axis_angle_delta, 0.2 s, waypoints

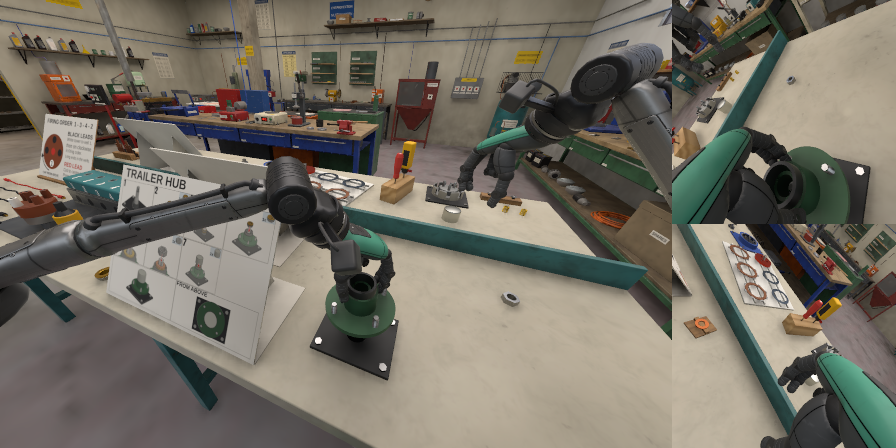R 519 -360 250, 0 1 -100, 100 2 0, 59, tips 15 10 124, 24 84 126, 7 84 125, -10 40 66, -21 39 59. L 405 -101 134, 1 1 -100, -30 95 1, 49, tips 15 -14 124, 24 -78 125, 6 -79 126, -10 -42 56, -22 -41 51. Base. Camera 152 -14 430, 83 -13 -53, -14 -99 2

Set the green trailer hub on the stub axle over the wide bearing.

right position: -0.1 0.0 0.1; gripper: 6.0; thumb: 0.0 -0.1 0.0; index: 0.0 0.0 -0.1; middle: 0.0 -0.1 0.0; ring: 0.0 -0.1 -0.1; little: 0.0 0.0 -0.1
left position: 0.0 0.0 -1.5; rotation: -0.11 0.50 0.86 0.6; gripper: 3.5; thumb: 0.4 -4.3 -1.4; index: -0.2 2.3 -0.5; middle: 0.0 2.3 -0.7; ring: 0.0 0.0 0.0; little: 0.0 0.0 0.0
base: 0.0 0.0 0.0
